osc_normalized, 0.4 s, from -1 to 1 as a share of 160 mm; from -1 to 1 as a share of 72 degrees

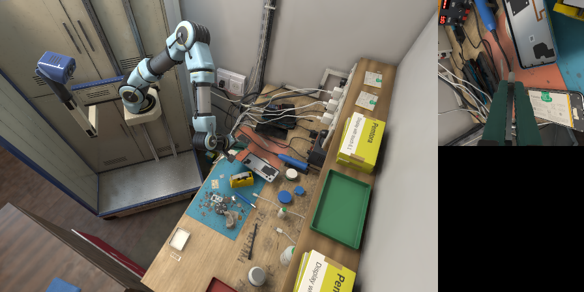R 564 -502 112, 71 16 -69, -69 -3 -72, 8. Camera 317 -1052 970, 14 56 -82, 96 -28 -3

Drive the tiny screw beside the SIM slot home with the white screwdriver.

[0.147, 0.104, -0.068, 0.327, 0.026, -0.360, 1.00]
